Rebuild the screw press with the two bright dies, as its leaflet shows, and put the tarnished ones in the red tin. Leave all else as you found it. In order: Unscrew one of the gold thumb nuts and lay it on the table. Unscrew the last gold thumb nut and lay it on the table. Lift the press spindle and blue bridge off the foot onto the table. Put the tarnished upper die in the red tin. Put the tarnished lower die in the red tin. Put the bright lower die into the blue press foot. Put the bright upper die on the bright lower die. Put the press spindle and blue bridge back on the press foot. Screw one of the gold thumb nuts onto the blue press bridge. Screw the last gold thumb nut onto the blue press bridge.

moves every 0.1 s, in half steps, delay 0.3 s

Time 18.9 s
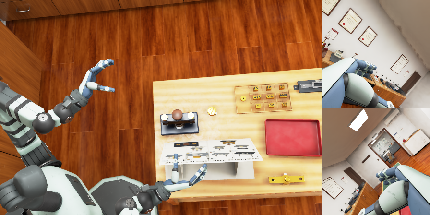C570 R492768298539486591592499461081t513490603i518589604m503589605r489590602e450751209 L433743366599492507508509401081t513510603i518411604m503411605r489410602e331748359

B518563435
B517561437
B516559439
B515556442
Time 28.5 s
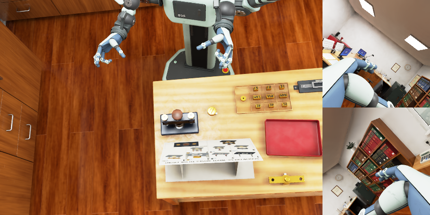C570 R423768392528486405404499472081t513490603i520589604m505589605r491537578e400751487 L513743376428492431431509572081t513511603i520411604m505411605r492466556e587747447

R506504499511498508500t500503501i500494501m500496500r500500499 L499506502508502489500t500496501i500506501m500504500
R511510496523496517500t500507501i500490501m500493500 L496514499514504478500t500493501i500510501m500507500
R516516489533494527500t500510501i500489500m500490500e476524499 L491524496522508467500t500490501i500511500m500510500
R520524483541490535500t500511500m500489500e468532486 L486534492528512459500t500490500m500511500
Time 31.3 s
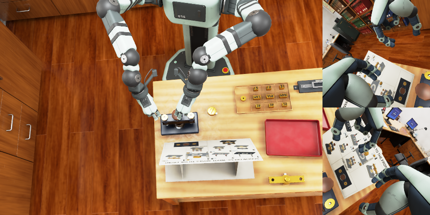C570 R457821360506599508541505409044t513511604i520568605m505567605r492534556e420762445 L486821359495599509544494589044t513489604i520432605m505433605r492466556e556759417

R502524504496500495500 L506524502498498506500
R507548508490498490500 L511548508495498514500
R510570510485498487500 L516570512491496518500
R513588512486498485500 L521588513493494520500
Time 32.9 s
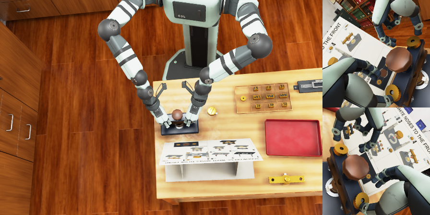C570 R463867364506599509547505412044t513511604i520568605m505567605r492534556e415783435 L492867365494599508538495592044t513489604i520432605m505433605r492466556e559778405

hold
L500496503
hold
R500496503
hold
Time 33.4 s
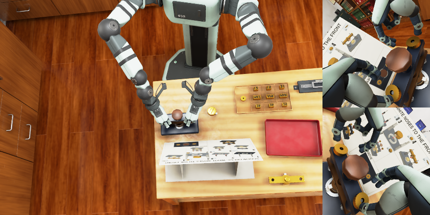C570 R463866364506599509547505412044t513511604i520568605m505567605r492534556e415783435 L492867365494599508538495592044t513489604i520432605m505433605r492466556e559778405

hold
R498512506 L500514507
R497524508 L499528512
R498528506 L498534509
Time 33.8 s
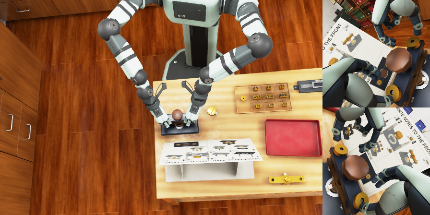C570 R463866364506599509547505412044t513511604i520568605m505567605r492534556e415783435 L492866365494599508538495592044t513489604i520432605m505433605r492466556e559778405

R500526503 L500530503500502500500
R504516498 L500518497
R503504492 L495504494
R496498485 L485498494
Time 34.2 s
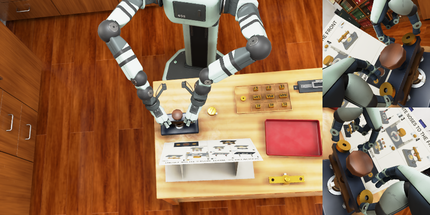C570 R463870365506599509547505412044t513511604i520568605m505567605r492534556e415786434 L492871366494599508538495592044t513489604i520432605m505433605r492466556e558781404

R491498476t500503500 L474498491
R495498469499502502500t498506500 L472500484t501495500
R504498468t497510500 L478500476t502492501
R517498473t499513500 L493498470t500490501
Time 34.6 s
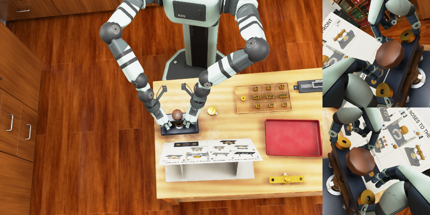C570 R463873363506599509547505412049t514506604i520568605m505567605r492534556e416788433 L491874366494599508539495592048t512493604i520432605m505433605r492466556e556783403

R529498484t502513500 L510498470t499490500
R534496501t504511500 L524498481t497492500
R534496515t505506500 L530498493t498498499
R523496527 L531496505t497502500
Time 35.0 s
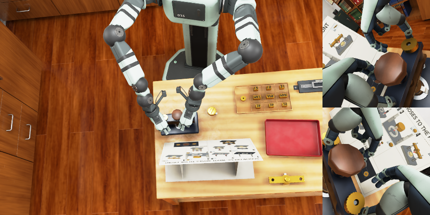C570 R462873357505599509546505411048t509507604i520568605m505567605r492534556e421790431 L486874361494599508539495592046t516491605i520432605m505433605r492466556e552784402

R507496530t501496501 L524496515t498504500
R491498528t500494500 L515500523t498507500
R482498524t499493500 L506500532t499509500
R473500517t498491500 L495500534t501511500
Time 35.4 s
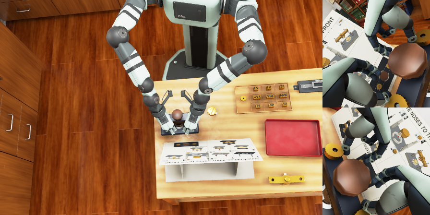C570 R469873358505599509546505412038t513517604i520568605m505567605r492534556e423788430 L491874358494599508539495592036t514481604i520432605m505433605r492466556e556784403

R465500507t495489501 L480498530t503511501
R464500495t493489500 L467498521t505509501e476508495
R466500482500500500500t489491500 L462498507t507505501e472512494
R477500471t487496499 L467500491t508500500e474510495
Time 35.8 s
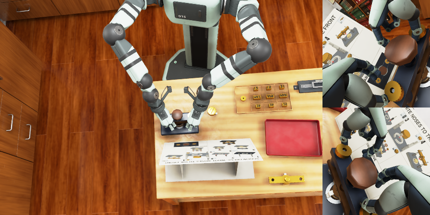C570 R468872363505599508546505412038t518517604i520568605m505567605r492534556e419786432 L494874362494599508539495592041t508486604i520432605m505433605r492466556e559782403

R495500466t487504500 L475500477t506496500e478510496
R516500472t492508500 L493500472t503494500e488510496
R529498484t498507500 L511498476t500494500
R533494502t504505500 L522496484t497494500
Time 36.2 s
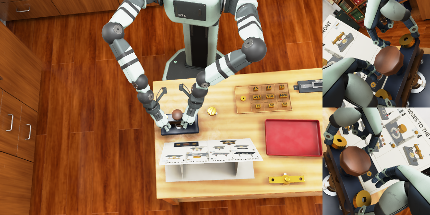C570 R462872360505599509546505411054t513501604i520568605m505567605r492534556e418788432 L488873364494600508539495592052t513497604i520432605m505433605r492466556e554783403

R528494516t506504500 L530498493t495496500
R521496525t509502501 L532498504t492498500
R513498532t511498501 L531500515t491501500
R498500536t510494501e480502507 L523500527t491505501
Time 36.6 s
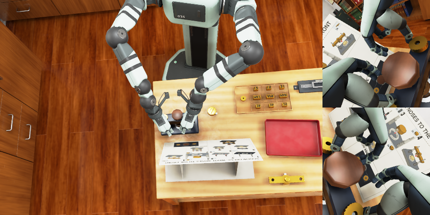C570 R466873356505599509546505411045t504510604i520568605m505567605r492534556e423789430 L487873358494599508539495592044t520489604i520432605m505433605r492466556e553784402

R485502534t508491501 L511500536t494508501
R473502520t503489501 L494500535t498510501
R465500507t499490501 L480500530t501510500
R469498492t497494500 L469500519t504508500
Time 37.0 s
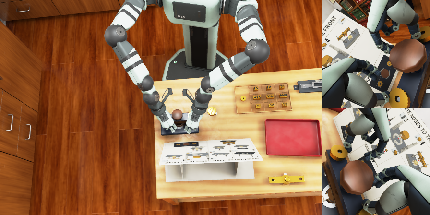C570 R469872361505599508547505412037t515518604i520568605m505567605r492534556e421787431 L493873359494599508539495592036t511481604i520432605m505433605r492466556e558783403

R474500481t494496500 L465500507t507505500
R485500474 L469498492t509500501
R495498469t492506500 L475498479t509495501
R511498471t491512500 L489498472t507491501
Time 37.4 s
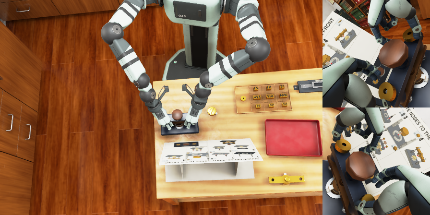C570 R465872363505599509547505412049t522506605i520568605m505567605r492534556e417788433 L491873365494600508539495592048t504493604i520432605m505433605r492466556e557782403

R527498477t491516500 L504500471t503488500
R536498495t497517500 L521500475t500488500
R537498510t503515500 L532498487t497490500
R528496526t506510500 L534496505t495495500
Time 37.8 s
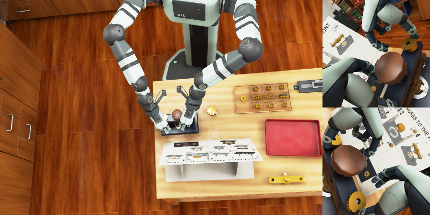C570 R462872358505599509546505411056t512499604i520568605m505567605r492534556e420790431 L486873362494600508539495592053t516498604i520432605m505433605r492466556e552784403

R515496536t508504500 L531496518t493499500
R499496534t508498501 L520498527t493504500
R484498528t507494501 L508500533t494508500
R473500517t504491501 L495502534t497511501
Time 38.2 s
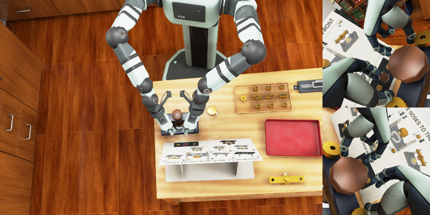C570 R468872358505599509547505412036t506519603i520568605m505567605r492534556e422789430 L491873357494599508539495592037t519482604i520432605m505433605r492466556e556783403

R468502509t500488502 L482502531t500513501e492506497
R472502507t496486502 L481500523t503512501
Rt491484502 Lt507508501
Rt490485501 Lt508504501
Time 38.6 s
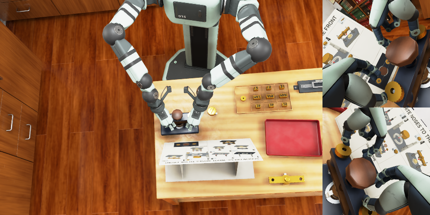C570 R468872362506599508547505412032t519523603i520568605m505567605r492534556e419787432 L494873362494600508539495592037t508482603i520432605m505433605r492466556e558782404

Rt488488499 Lt507500501
Rt488495499 Lt505498500
Rt491499499 Lt504496500
R502500501t500505500 Lt503494500
